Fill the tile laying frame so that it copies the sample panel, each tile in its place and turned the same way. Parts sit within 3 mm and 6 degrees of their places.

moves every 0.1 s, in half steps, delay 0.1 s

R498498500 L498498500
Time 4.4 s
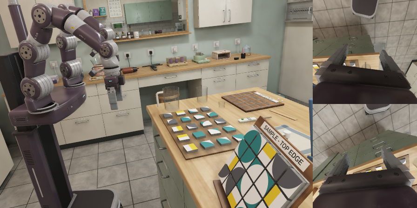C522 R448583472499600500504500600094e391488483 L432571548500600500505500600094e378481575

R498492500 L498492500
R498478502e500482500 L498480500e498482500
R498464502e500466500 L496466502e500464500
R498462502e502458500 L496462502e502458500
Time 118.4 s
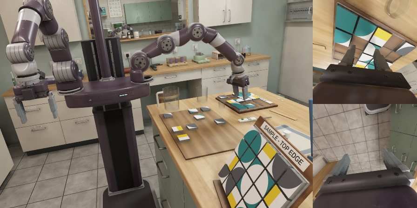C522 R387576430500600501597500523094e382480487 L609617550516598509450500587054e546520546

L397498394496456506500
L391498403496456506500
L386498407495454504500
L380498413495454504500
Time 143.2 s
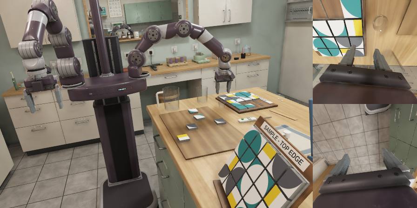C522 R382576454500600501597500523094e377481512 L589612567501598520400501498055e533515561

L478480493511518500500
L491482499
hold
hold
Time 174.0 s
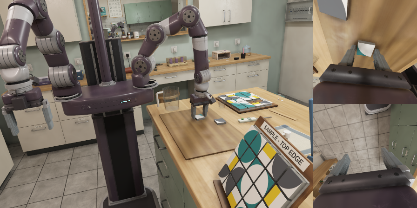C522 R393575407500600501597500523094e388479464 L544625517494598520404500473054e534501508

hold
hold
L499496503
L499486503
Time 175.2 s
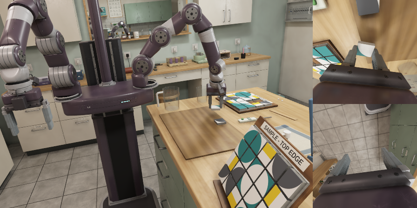C522 R393576407500600501597500523094e388479464 L571617527504598519403499524045e537499516

L653494563500584496500
L650496567500582496500
L646500568500582496500
L634504564500576496500
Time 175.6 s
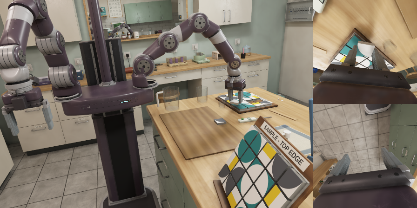C522 R393576407500600501597500523094e388479464 L603617540514598513433500575045e545509526

L618508557500568496500
L589508543501552497500
L558508529501534497500
L527504515500516496500
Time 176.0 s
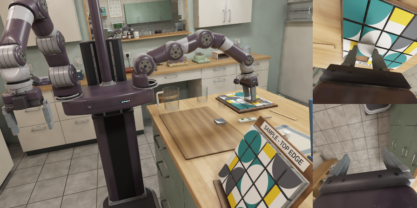C522 R393575408500600501597500523094e388479464 L625618550519598506471500596045e553529534

L508500505501506497500
L500500500
L498500501500500500500
L498500501
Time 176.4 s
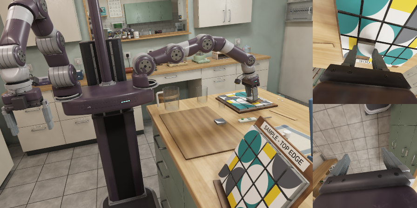C522 R393576407500600501597500523094e388479464 L627619551520598505476500597045e554534536

L498498501
hold
hold
L496506500
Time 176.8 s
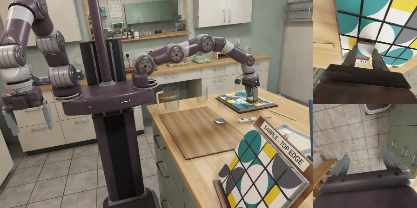C522 R393576408500600501597500523094e388479464 L628620551520598505476500597045e554534536

L496516500
L497516499
L498508501499500498510
L498500501499500498509
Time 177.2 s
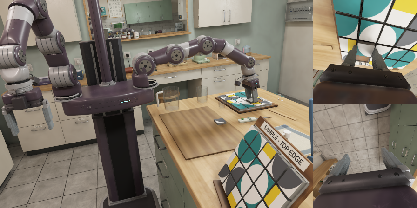C522 R393576408500600501597500523094e388479464 L627622551520598505476500597045e555536536

L496498501500500500500
hold
L498496501
L498484501
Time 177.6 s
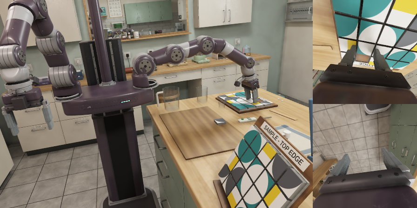C522 R393576408500600501597500523094e388479464 L627623551520598505476500597054e555536536

L495472498500498500500
L482472487501490497500
L467478474501478497500
L438486451502458495500
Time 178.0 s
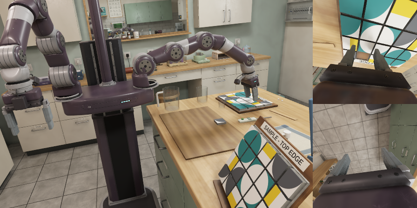C522 R393575408500600501597500523094e388479464 L625618550521598507471500596054e554531535

L415490430503442492500
L399494415505430492500
L391494411506426493500
L388496410507424495500
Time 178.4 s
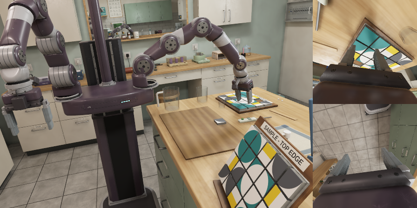C522 R393576407500600501597500523094e388479464 L608617535522596518434500575054e548514524

L388498410509422496500
L386500411510422498500
L387504413510424498500
L394508419510430498500
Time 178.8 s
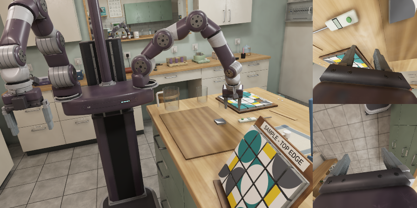C522 R393576407500600501597500523094e388479464 L585617516511594533404501529054e542506507

L406512427509438501500
L427514444507452502500
L452514463505468502500
L475510484501482502500
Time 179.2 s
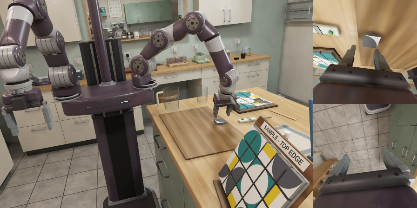C522 R393576407500600501597500523094e388479464 L568620502497591540401501490054e538507494

L490504495
hold
L498500501501500502500
hold
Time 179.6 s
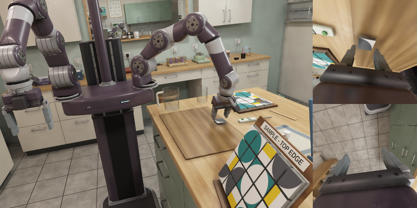C522 R393576407500600501597500523094e388479464 L566621500494591540401500485054e538509492

hold
L498510501
L498520501
L501518502
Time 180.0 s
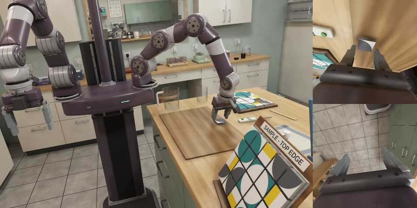C522 R393576407500600501597500523094e388479464 L566623500494591540401500485054e538510491

L501508502499500498484
hold
hold
hold
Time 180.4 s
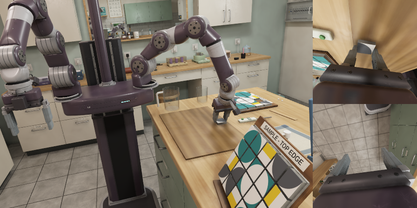C522 R393576407500600501597500523094e388479464 L567625500494591540401500485045e539512491

L496498501
L498486501500500500504
L501474504500502500500
L517468515500510500500
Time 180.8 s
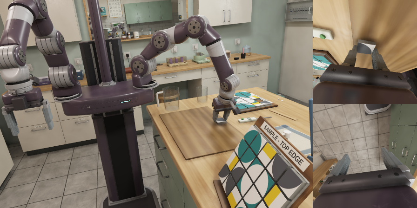C522 R393576407500600501597500523094e388479464 L567623500494591540401500485045e539511491

L537468531500522500500
L573474556500542500500
L603480578500558500500
L621486593500570500500
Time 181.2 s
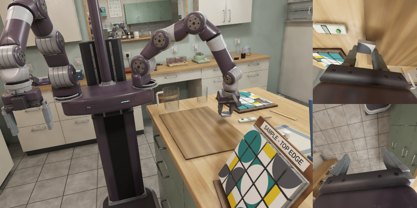C522 R393576407500600501597500523094e388479464 L578618508502591540400499507045e539508496

L630490598499574498500
L634494598499576496500
L633494597499578496500
L628496592500576496500
